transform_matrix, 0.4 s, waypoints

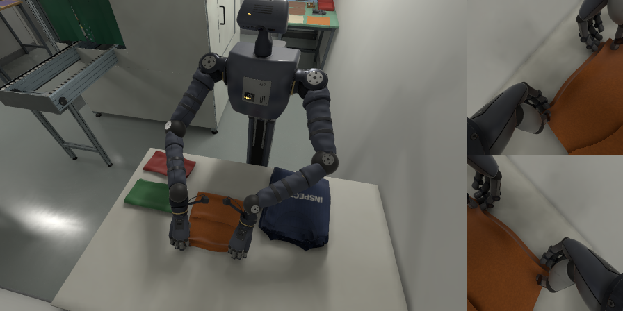R 698 -103 838, 2 1 -100, 93 36 2, 22, tips 15 27 125, 21 63 126, 4 65 125, -12 65 122, -28 65 109. L 661 98 836, 2 0 -100, -99 12 -2, 1, tips 17 -44 120, 21 -60 124, 4 -59 123, -12 -60 121, -28 -62 109. Base. Camera 959 200 1767, -62 -23 -75, -34 94 -1
right matrix: -0.358 0.934 0.019 0.698 0.934 0.358 0.013 -0.103 0.005 0.022 -1.000 0.838; gripper: 0.022; thumb: 0.015 0.027 0.125; index: 0.021 0.063 0.126; middle: 0.004 0.065 0.125; ring: -0.012 0.065 0.122; little: -0.028 0.065 0.109
left matrix: -0.124 -0.992 0.022 0.661 -0.992 0.124 -0.001 0.098 -0.002 -0.022 -1.000 0.836; gripper: 0.001; thumb: 0.017 -0.044 0.120; index: 0.021 -0.060 0.124; middle: 0.004 -0.059 0.123; ring: -0.012 -0.060 0.121; little: -0.028 -0.062 0.109
base: 0.000 0.000 0.000

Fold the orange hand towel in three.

right matrix: -0.357 0.934 0.017 0.694 0.934 0.357 0.010 -0.106 0.004 0.020 -1.000 0.835; gripper: 0.004; thumb: 0.015 0.036 0.124; index: 0.021 0.051 0.126; middle: 0.004 0.056 0.125; ring: -0.012 0.056 0.122; little: -0.027 0.058 0.109
left matrix: -0.124 -0.992 0.017 0.658 -0.992 0.124 -0.001 0.097 -0.001 -0.017 -1.000 0.835; gripper: 0.000; thumb: 0.019 -0.064 0.110; index: 0.020 -0.043 0.119; middle: 0.004 -0.052 0.122; ring: -0.012 -0.056 0.121; little: -0.028 -0.058 0.109
base: 0.000 0.000 -0.001
